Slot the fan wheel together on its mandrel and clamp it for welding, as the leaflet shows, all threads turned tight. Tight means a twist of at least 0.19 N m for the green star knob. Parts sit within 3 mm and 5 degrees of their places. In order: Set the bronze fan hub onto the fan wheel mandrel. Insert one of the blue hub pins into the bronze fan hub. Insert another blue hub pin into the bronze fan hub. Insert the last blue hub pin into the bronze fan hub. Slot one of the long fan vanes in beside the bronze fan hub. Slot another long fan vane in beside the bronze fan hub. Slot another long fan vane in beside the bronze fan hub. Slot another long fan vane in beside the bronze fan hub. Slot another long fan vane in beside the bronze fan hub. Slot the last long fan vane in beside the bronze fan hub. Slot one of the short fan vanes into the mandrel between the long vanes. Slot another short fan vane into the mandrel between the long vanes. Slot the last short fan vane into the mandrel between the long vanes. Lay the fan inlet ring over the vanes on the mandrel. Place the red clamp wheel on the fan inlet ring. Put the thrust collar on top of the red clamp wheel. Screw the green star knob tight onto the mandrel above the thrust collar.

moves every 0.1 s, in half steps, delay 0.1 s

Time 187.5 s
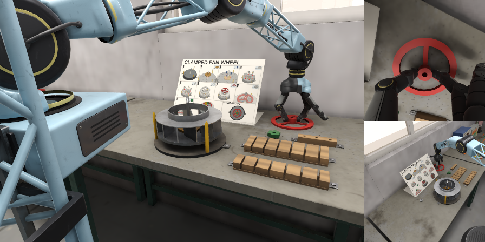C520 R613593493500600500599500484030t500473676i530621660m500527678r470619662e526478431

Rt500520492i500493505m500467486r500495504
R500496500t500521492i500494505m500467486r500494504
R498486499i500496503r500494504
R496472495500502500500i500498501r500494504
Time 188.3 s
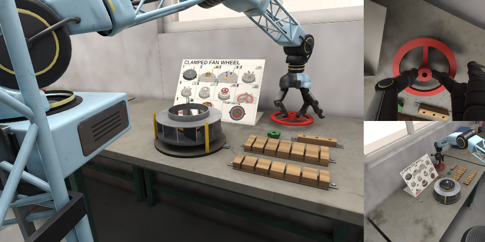C520 R608584487501600501598499479027t500475676i530608670m500525678r470605672e520458429

R435440433498518499500
R424438436498518499500i500496502r500499500
R411436442497516501500i500495503r500499500
R396438456497514501500
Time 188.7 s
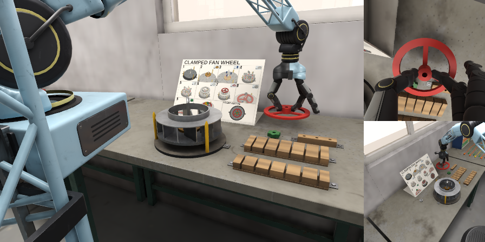C520 R594572473502600501594498467027t500475676i530602673m500525678r470601674e508434425

R385442466497512501500i500496502r500497501
R377446476499508502500
R375448484499506502500r500496502
R373450490i500499500r500496502
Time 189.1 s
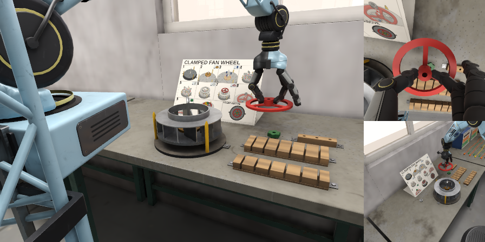C520 R571560467503600500592498460027t500475676i530597676m500525678r470598675e491414421

R372450491497504501500
R372450491i500498501
R372450491498504503500
R372454491499504502500
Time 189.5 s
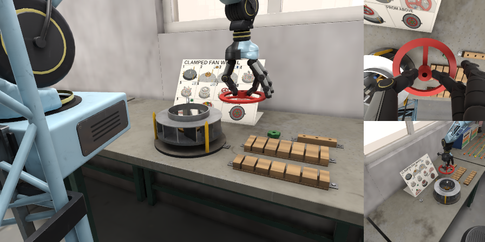C520 R545550464503600500590497457027t500475676i530596676m500525678r470595676e472400415

R371460490499506502500
R368472491
R371484490497506501500
R381500492
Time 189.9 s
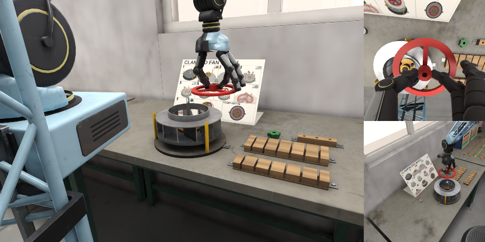C520 R519543462503600500589497454027t500475676i530595676m500525678r470595676e455390407

R402510493499504502500
R438518495
R470516499499502502500
R490508501
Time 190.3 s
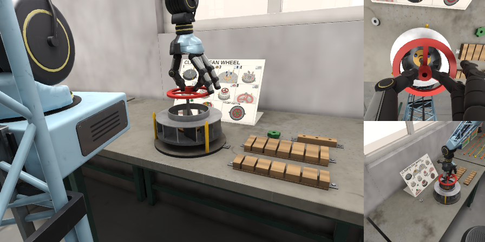C520 R501546461503600499587497452027t500475676i530595676m500525678r470595676e449388405

hold
hold
hold
R502502501502500501500
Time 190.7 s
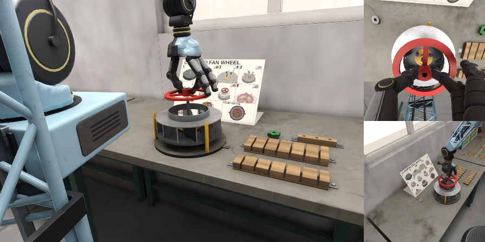C520 R501546461503600499587497451027t500475676i530595676m500525678r470595676e449389406

R502504501503502502500
R501506498
R500506500
R498508499
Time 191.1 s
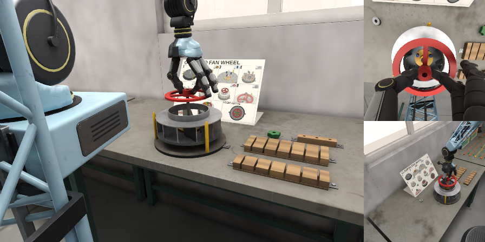C520 R501548461502600500587499450027t500475676i530595676m500525678r470595676e450389406

R500510500
R501514498
R500518500
R500522500
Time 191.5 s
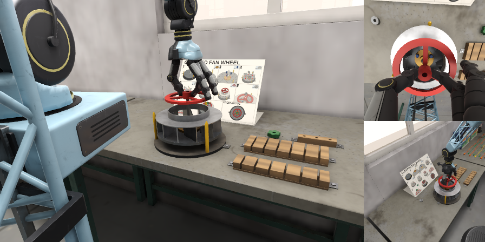C520 R501550461502600500587499451027t500475676i530595676m500525678r470595676e451390408

R500524500
R500524500
R498524499
R498522499
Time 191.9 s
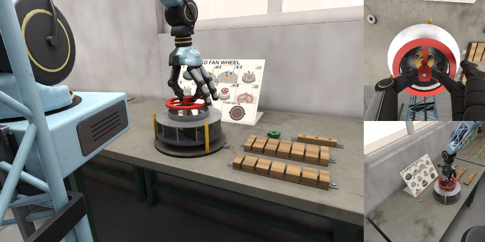C520 R501555461502600500587499450027t500475676i530595676m500525678r470595676e453393412

R500518500
R500512500
R501510498
hold
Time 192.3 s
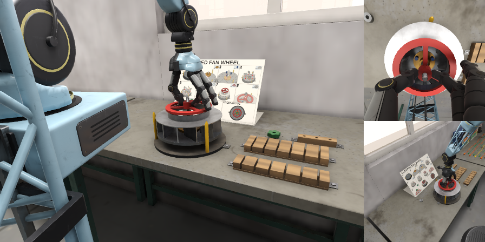C520 R501559461502600500587499451027t500475676i530595676m500525678r470595676e454394414

R500502500
hold
hold
hold
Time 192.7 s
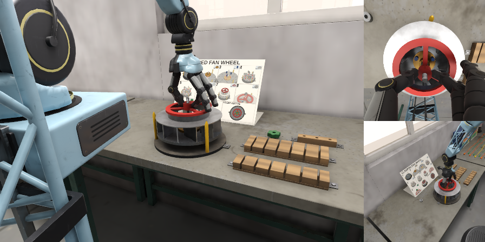C520 R501560461502600500587499450027t500475676i530595676m500525678r470595676e455394414

R501500498t500516494m500475491
Rt500505499m500491498
Rt500499500m500501500
R500500500
Rt500499500
Rt500499500m500500499
Rt500497500m500502500
Rt500492500i500510495m500507500r500510495
Rt500488499i500517491m500511500r500517491
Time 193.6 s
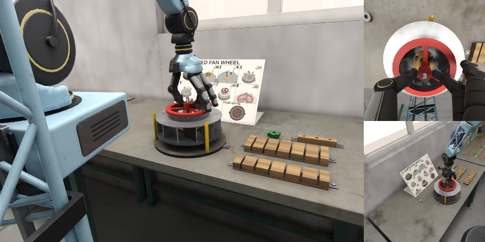C520 R501560461502600500587499450034t500471676i530595676m500528678r470595676e455394414

Rt500487500i500517490m500512500r500523486
Rt500491500i500514491m500507500r500519487
Ri500507494r500513490
R500498500t500498500i500508494
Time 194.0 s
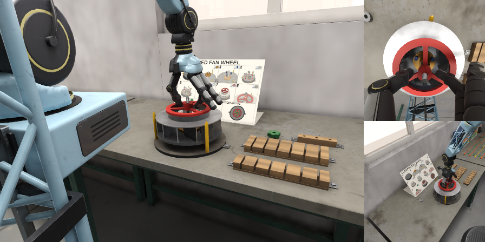C520 R501560461502600500587499450057t500459676i530612667m500540678r470618663e455394414

R500488500r500504496
R500478500r500503497
R500474500i500505496
R500476500i500505495r500505496
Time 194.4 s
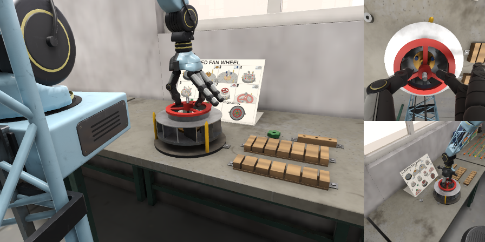C520 R501557461502600500587499450058t500458676i530619662m500540678r470621660e453393412

R500484500i500505495
Ri500505496r500504497
Rr500501499
hold
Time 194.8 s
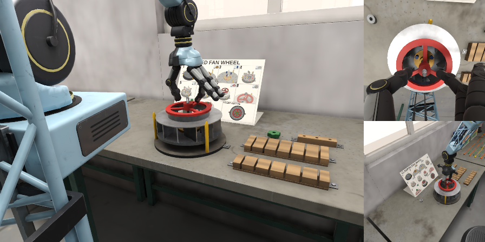C520 R501554461502600500587499450058t500458676i530621660m500540678r470626656e452392411

hold
Rt500493502m500507502
Rt500478505m500524504r500502498
Rt500459503m500538503
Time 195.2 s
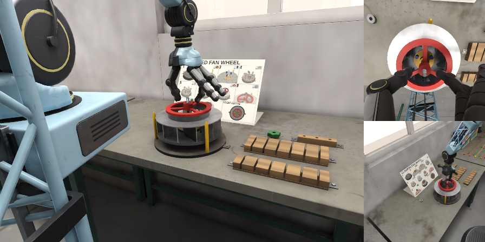C520 R501555461502600500587499450064t500456677i530625657m500543679r470623659e452392411

Rt500457499m500539499
Rt500466495m500529496
Rt500483495m500517496
Rt500491497
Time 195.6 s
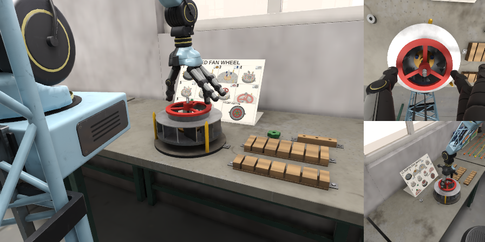C520 R501555461502600500587499450149t500413678i530625657m500585680r470623659e452392411

hold
R499500502t500499499m500499500r500502498
R496500511t500504500m500494500
R491500527t500508500m500491500
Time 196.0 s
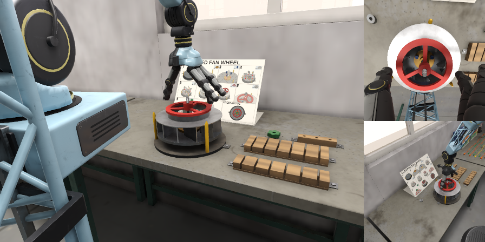C520 R501555461502600500587499450152t500409676i530625657m500589678r470623659e452392411

R483500553t500510500m500490500
R476500576t500511499m500490499
R467500599500498500500t500509499m500489499
R461502609t500507500m500489500e485530549
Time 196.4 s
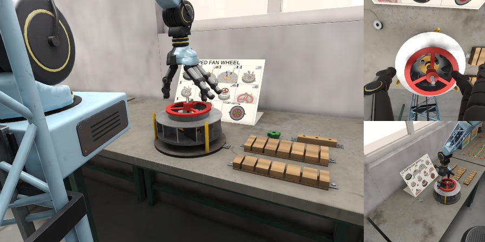C520 R497555473502600500587498450133t500420676i530625657m500576678r470622659e449396418

R457506614501498503500t500506500m500489500e487536553
R459514613t500506500m500489500e485542556
R456526609502498501500t500507500m500489500
R454536605502498501500t500508499m500489500
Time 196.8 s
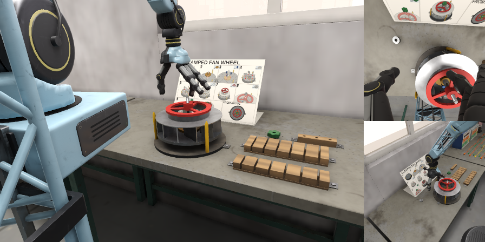C520 R488557496501600499587499451112t500427676i530625657m500563678r470622659e445405430

R452548600502498501500t500509499m500488500
R454560593502498501500t500509500m500488500
R452576576502498501500t500509500m500488495
R453588556t500509500m500488489
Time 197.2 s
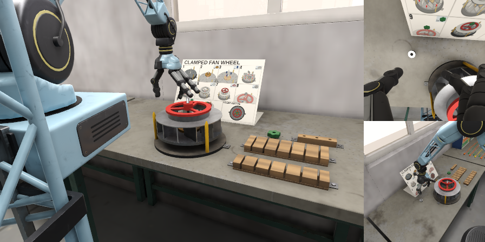C520 R479567516500600499588499453090t500436676i530625657m500549678r470622659e442418444

R461594530t500509500m500488485
R473588514t500510500m500490487
R487566502t500510499m500496493
R497540498502498501500t500510494m500497496
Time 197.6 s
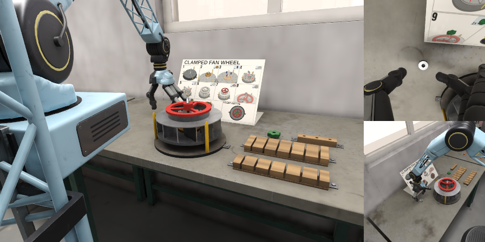C520 R471585522500600499588500453065t500446676i530625657m500534662r470622659e440430453

R499518497t500511489
Rt500511485m500499499
Rt500509488
Rt500503493
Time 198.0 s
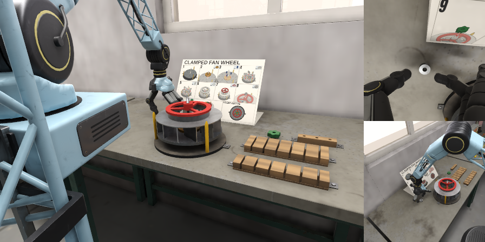C520 R471589522500600500589500454049t500460664i530625657m500533660r470622659e441431454

Rt500501496
Rt500501498
Rt500502500
R500502500t500501503i500498502m500495499r500501498
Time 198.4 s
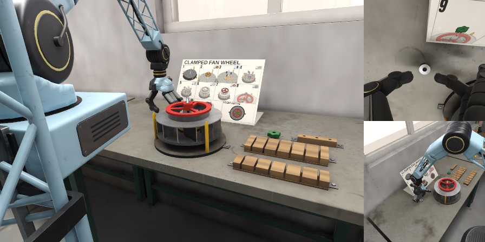C520 R471589522500600500589500454046t500463657i530625657m500533660r470622659e441431454

R502506501t500501500i500499500m500500501r500503497
R503514499t500501500i500499501m500497499r500502498
R503522499501502498500i500500499m500502500r500503497
R501530498t500501499i500504496r500503497
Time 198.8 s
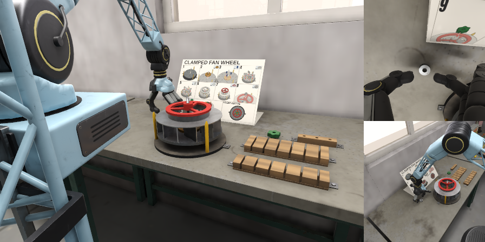C520 R471591522500600500589500454043t500465658i530622660m500531660r470620661e441433455

R500534500i500504496
R500532500r500503497
R500526500
R500518500i500505496r500503497
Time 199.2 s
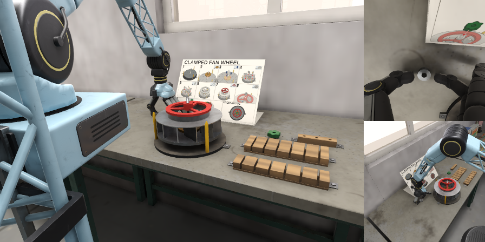C520 R471597522500600500588500453043t500465658i530622660m500532660r470619662e442437457

Rr500506494
Ri500503497r500507494
R501502498r500507493
Rm500501501r500507493
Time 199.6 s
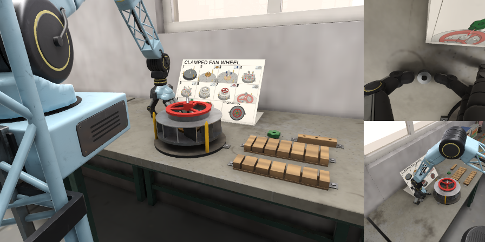C520 R471599522501600500588499453043t500466657i530625657m500532659r470621660e441438458

Rt500499501r500504496
R501504498
R501506498
hold
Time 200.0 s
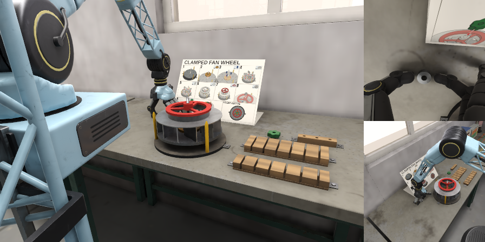C520 R471599522500600500588500453043t500466658i530625657m500532659r470622659e442437458

Rm500502502
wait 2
Rt500504500m500498501r500502498
Rt500506500m500496501
hold
R498506499m500496501
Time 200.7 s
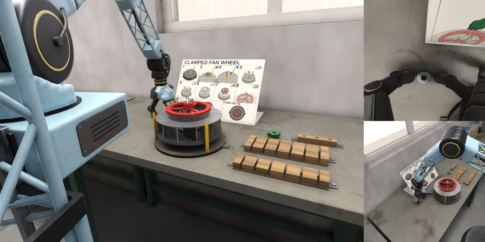C520 R472599522500600500588500453038t500468657i530625657m500530659r470622659e442438458

Rt500503501m500496501
Rm500496501
Rt500503501m500496501
Rm500496501
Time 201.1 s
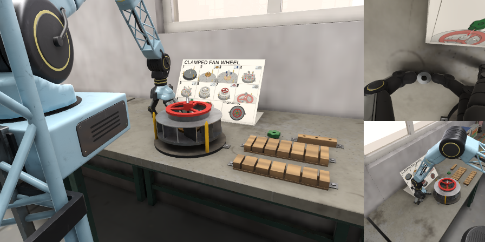C520 R471599522500600500588500453030t500471658i530625657m500525659r470622659e442437458

Rt500499500m500500501
Rt500500499i500498502m500498499r500502498
Rt500502499i500493506m500495498r500499501
Rt500504499m500494498r500494505
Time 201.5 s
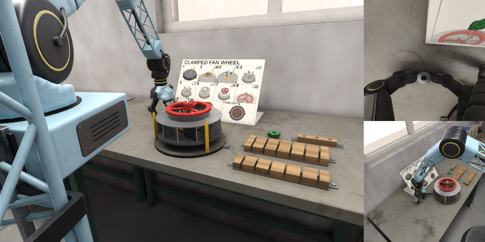C520 R471599522500600500588500453029t500471657i530624657m500524659r470622660e442438458

R499496497i500492506r500491507
R501484498t500505499i500492506m500494498r500490508
R507460497i500492506m500493498
R519432495i500492505r500492506
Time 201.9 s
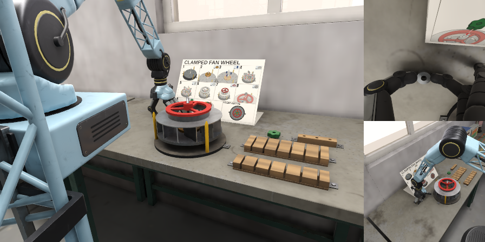C520 R471597522501600500588499453027t500473657i530615664m500523659r470615666e441435456

R535404493i500492505
R547384491t500505498i500492505m500492497
R553378478i500492505
R554382456i500492505
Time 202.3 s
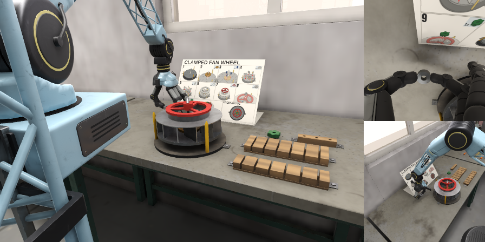C520 R479577520501600501588500453026t500473657i530606670m500522660r470609670e443421447

R550398427i500491504
R547416405e525420419
R544438387i500495502e526426418
R544458375e522434420
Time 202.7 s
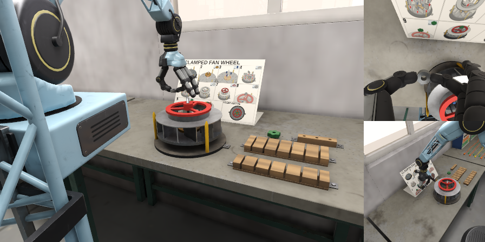C520 R489557505500600501588500453026t500473657i530596675m500522660r470608670e448405430

R539474367
R535484367
R533488371
R530490380
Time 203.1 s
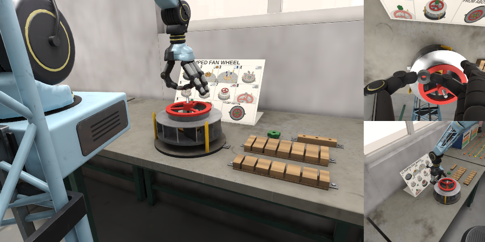C520 R496552478500600501588500453026t500473657i530595676m500522660r470608670e451394415

R523494407
R514502441
R507506472
hold
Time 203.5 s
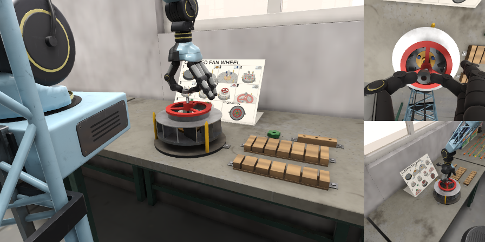C520 R501551461500600501588500453026t500473657i530595676m500522660r470608670e454390408

hold
hold
R502506501
R504512500500498500500
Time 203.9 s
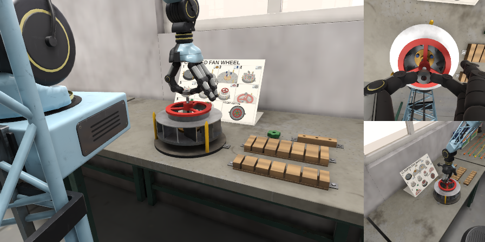C520 R501552461500600500588500453026t500473657i530595676m500522660r470608670e454391408

R504514500
R503512499
R500512500
R500512500
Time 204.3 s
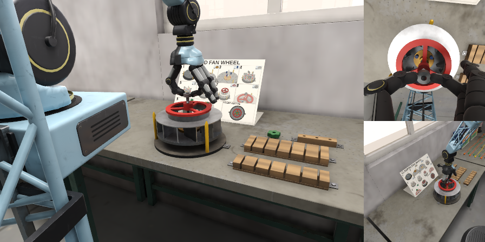C520 R502554461500600500589500454026t500473657i530595676m500522660r470608670e455392410

R500514500
R501516498
R501518498
R500518500
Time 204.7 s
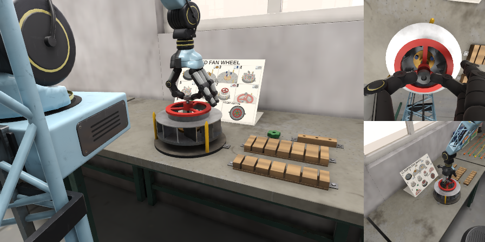C520 R501557461500600500589500454026t500473657i530595676m500522660r470608670e456393412

R500514500
R500510500
hold
hold
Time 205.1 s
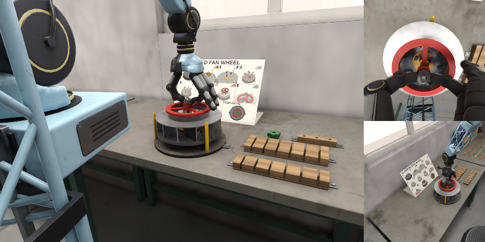C520 R501560461500600500589500454026t500473657i530595676m500522659r470608670e457394414

hold
Rt500504499m500494498
Rt500501500m500498500
Rt500499500m500501500
hold
Rt500499500
Rt500499500m500501500
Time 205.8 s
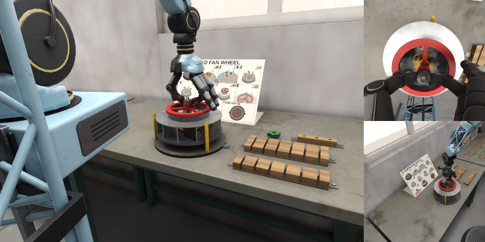C520 R501560461500600500589500454029t500471658i530595676m500524660r470608670e457394414

Rt500497500m500503500
Rt500492500i500510495m500509500r500505496
Rt500492500i500516491r500511492
Rt500495500i500517490
Rt500499500i500516489r500509493
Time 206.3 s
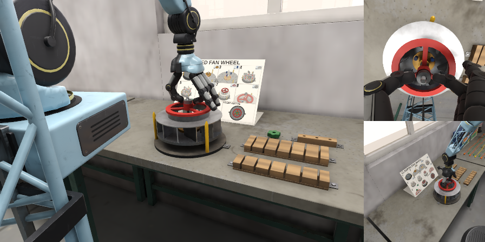C520 R502560461500600500589500454043t500465657i530606670m500531660r470612668e457394414

Ri500512491
R500498500i500509493r500505496
R500488500i500506496
R500476500
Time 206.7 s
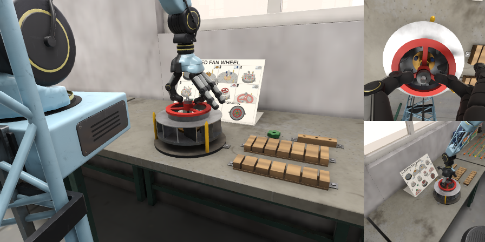C520 R502560461500600500589500454044t500465657i530620660m500533660r470617663e457394413

R499470497i500503498r500505495
R499472497i500502498r500504496
R500482500i500502498r500504496
hold
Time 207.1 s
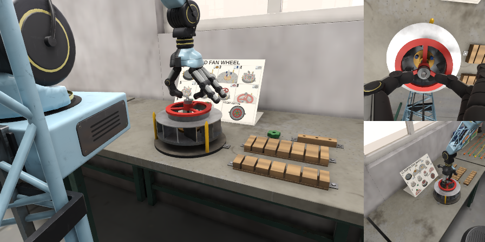C520 R501554460500600501589500454044t500465657i530623658m500533660r470620661e455391409

R500500500
hold
Rt500500501m500500501
Rt500494508m500507507
Rt500479517m500525517
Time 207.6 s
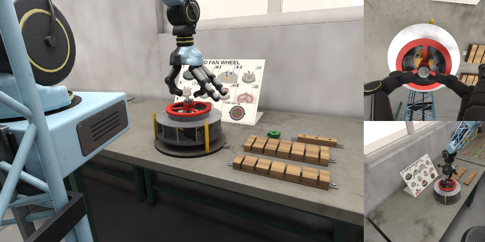C520 R501554460500600500589500454045t500465658i530624657m500533660r470620661e455392409

Rt500461520m500545518
Rt500451512m500549511
Rt500461503
Rt500477498m500516498
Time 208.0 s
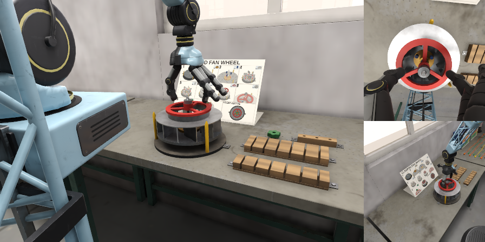C520 R501554461500600500589500454135t500424679i530624657m500581680r470620661e455392409

Rt500490498
Rt500496499
R503500499500498500500t500500499m500498500
R515498495500488500500t500505499m500495500
